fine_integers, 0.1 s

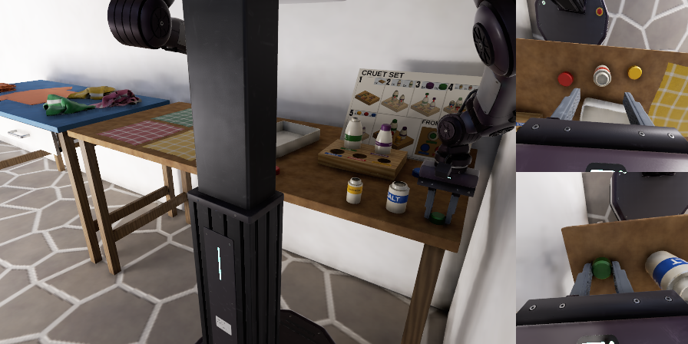R 225 -327 817, 0 0 -100, -5 100 0, 32. L 201 242 947, 0 0 -100, -5 100 0, 70. Base. Camera -567 -395 1232, 73 55 -41, 60 -80 -1
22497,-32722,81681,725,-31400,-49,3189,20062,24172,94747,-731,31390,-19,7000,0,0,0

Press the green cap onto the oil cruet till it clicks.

22593,-32718,81710,724,-31398,-57,36,20085,24120,94756,-731,31394,-24,7000,0,4,-1
